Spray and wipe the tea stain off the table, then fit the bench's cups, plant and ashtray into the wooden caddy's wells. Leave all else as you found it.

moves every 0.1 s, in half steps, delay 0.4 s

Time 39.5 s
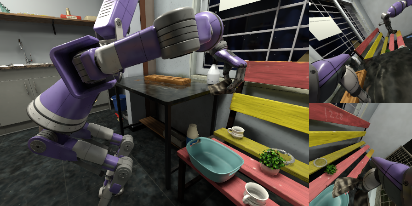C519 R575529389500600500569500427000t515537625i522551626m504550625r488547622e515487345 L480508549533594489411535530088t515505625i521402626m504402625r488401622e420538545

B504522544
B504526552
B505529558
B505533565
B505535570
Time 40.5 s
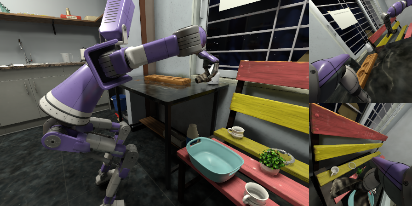C519 R577529460500600500587500451000t515537625i522551626m504550625r488547622e532487400 L439509585535594499406535502088t515505625i521402626m504402625r488401622e383538563

B505530561
B504528556
B504524548
B504519539
B503515530
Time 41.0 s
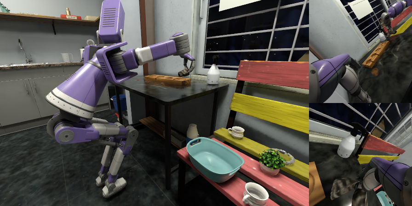C519 R561529522500600500597500476000t515538625i522551626m504550625r488547622e534487453 L394509605534594508409535477088t515505625i521402626m504402625r488401622e346538569

B502510520
B501505509
hold
hold
hold
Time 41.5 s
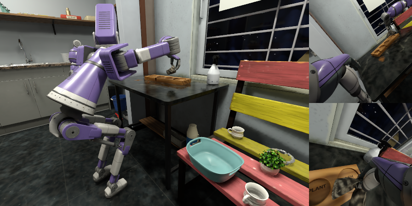C519 R542529559500600500600500493000t515538625i522551626m504550625r488547622e527487486 L364509612532594514414535461088t515505625i521402626m504402625r488401622e322538568

hold
hold
hold
hold
hold
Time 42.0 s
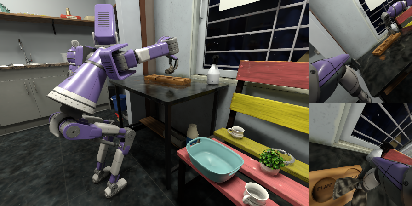C519 R540529562500600500600500495000t515538625i522551626m504550625r488547622e526487488 L361508612531594514415535460088t515505625i521402626m504402625r488401622e320538568

hold
hold
hold
hold
R477498514500488500500
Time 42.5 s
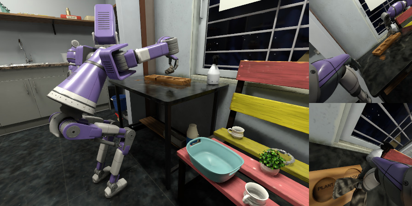C519 R540529562500600500600500495000t515538625i522551626m504550625r488547622e526487488 L361508612531594514415535460088t515505625i521402626m504402625r488401622e320538568

R452496531500476500500
R435496539500468500500
R429498541500464500500
R427500543500460500500
R429504543500460500500
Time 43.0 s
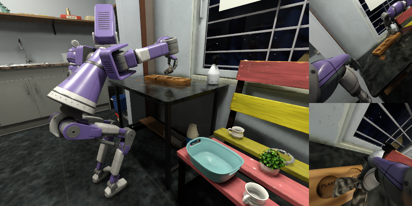C519 R536528564500600500600500501000t515538625i522551626m504550625r488547622e526487489 L361508612531594514415534460088t515505625i521402626m504402625r488401622e320538568

R429508543500462500500
R429510543500462502500
R431512541500462502500
R435514539502462500500
R433514541502460500500
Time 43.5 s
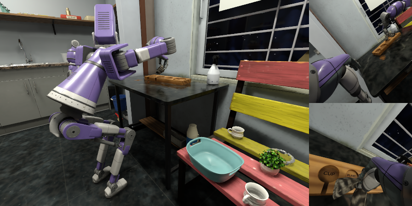C519 R517529575501600500594499535000t515538625i522551626m504550625r488547622e523486496 L361508612531594514415534460088t515505625i521402626m504402625r488401622e320538568

R433514541500462502500
R433514541500462500500
R433514541500462500500e482504531
R433514541500462502500e480506533
R433514539500462502500e477508534
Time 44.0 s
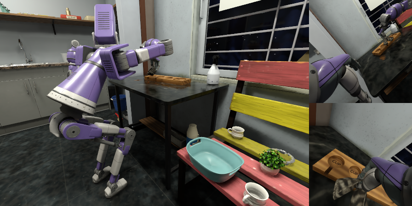C519 R498532586500600500575500567000t515538625i522551626m504550625r488547622e520488504 L361508612531594514415534460088t515505625i521402626m504402625r488401622e320538568

R433514539502462500500
R431516541502462500500
R427522545500464500500
R420530548500466500500
R427532543502474500500
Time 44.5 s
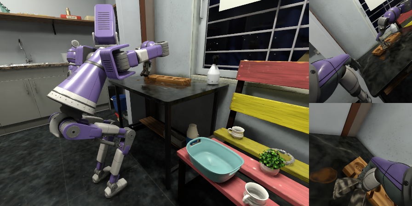C519 R479536598500600500546500589000t515538625i522551626m504550625r488547622e514490514 L361508612531594514415534460088t515505625i521402626m504402625r488401622e320538568

R443530534502484502500
R468518520500492502500
hold
R500500500502500500500
hold
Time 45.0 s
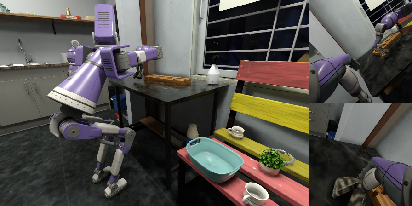C519 R459543609500600500518500598000t515538625i522551626m504550625r488547622e504495525 L361509612531594514415534460088t515505625i521402626m504402625r488401622e320538568

hold
hold
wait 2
R502500498
hold
R502500500
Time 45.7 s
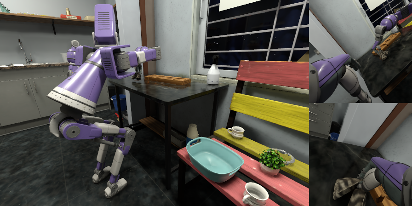C519 R457545611500600500516500599000t515538625i522551626m504550625r488547622e502497528 L361508612531594514415535460088t515505625i521402626m504402625r488401622e320538568

hold
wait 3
R514518479
R527536458
R534548450
R529550460
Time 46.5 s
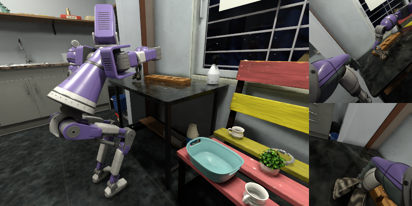C519 R457545611500600500516500599000t515538625i522551626m504550625r488547622e502497527 L361508612531594514415535460088t515505625i521402626m504402625r488401622e320538568

R505530508
R482512557
R468506580
R468504582
R469504564
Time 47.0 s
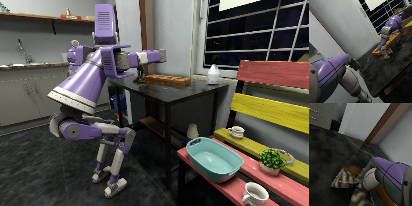C519 R464555602500600501516499599000t515538625i522551626m504550625r488547622e510501520 L361508612531594514415535460088t515505625i521402626m504402625r488401622e320538568

R473504534
R485504483
R494504437
R502504414
R500504414
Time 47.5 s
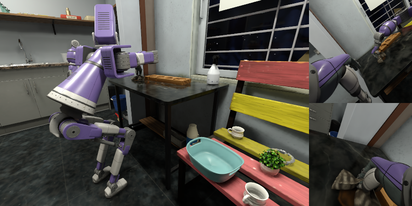C519 R456555620500600500516500599000t515538625i522551626m504550625r488547622e496503532 L361508612531594514415534460088t515505625i521402626m504402625r488401622e320538568

R494504441
R486504477
R476506524
R471504562
R468504582
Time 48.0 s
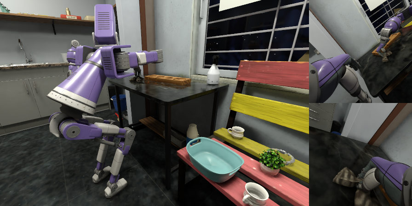C519 R455555603500600501516499599000t515538625i522551626m504550625r488547622e505502526 L361508612531594514415535460088t515505625i521402626m504402625r488401622e320538568

R470504576
R494504532
R519504487
R538504451
R545502431
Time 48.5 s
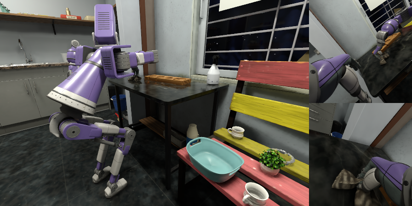C519 R448555614500600500516500599000t515538625i522551626m504550625r488547622e496502532 L361508612531594515415534460088t515505625i521402626m504402625r488401622e320538568

R543488431
R539468439
R527436458
R524412470498502500500
R540422467498508500500
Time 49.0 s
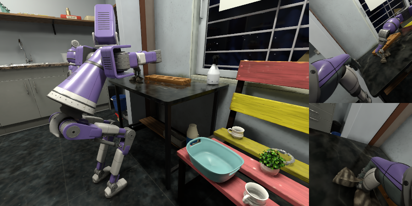C519 R455555606500600501516499599000t515538625i522551626m504550625r488547622e502502528 L361509612531594514415535460088t515505625i521402626m504402625r488401622e320538568

R563440456498516500500
R580458450498520500500
R584468448500520500500
R574478453500516500500e535488436
R561482464498514500500e524486450
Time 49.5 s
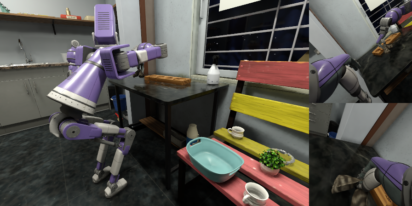C519 R465537595500600501520500598000t515538625i522551626m504550625r488547622e512493517 L360509612531594514415535460088t515505625i521402626m504402625r488401622e320538568

R536490478
R511498493
hold
hold
hold
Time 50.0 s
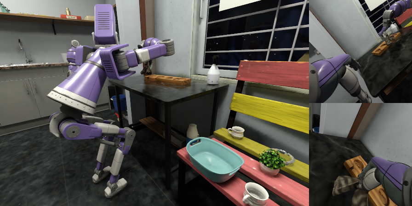C519 R485530583500600500536500593000t515538625i522551626m504550625r488547622e522488500 L361508612531594514415535460088t515505625i521402626m504402625r488401622e320538568

hold
hold
hold
hold
hold
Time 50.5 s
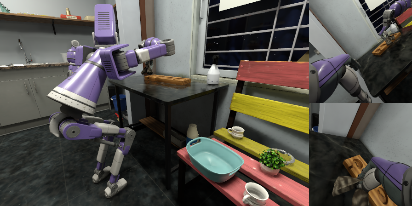C519 R485530583500600500535500593000t515538625i522551626m504550625r488547622e522488499 L361508612531594514415535460088t515505625i521402626m504402625r488401622e320538568

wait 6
R527500482500510500500
R555500460500518500500
R572500441502524500500
R575502429500530500500
R572504421500534500500
R570504417498536500500e516504419
R566504417498536500500e508500422
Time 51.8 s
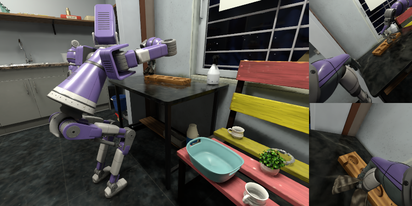C519 R493530577500600500544500590000t515538625i522551626m504550625r488547622e525489494 L361508612531594514415535460088t515505625i521402626m504402625r488401622e320538568

R568504415498538500500
R566504417498536500500
R566502417500536500500
R566504417500536500500
R568504415498536500500
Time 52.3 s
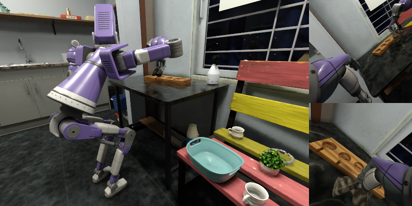C519 R513531555500600500570500571000t515538625i522551626m504550625r488547622e530491472 L361509612531594514415535460088t515505625i521402626m504402625r488401622e320538568

R566504419498536500500
R566504419498536498500e483512437
R566504417498536498500e480510438
R566504415498538500500
R566504417500536500500
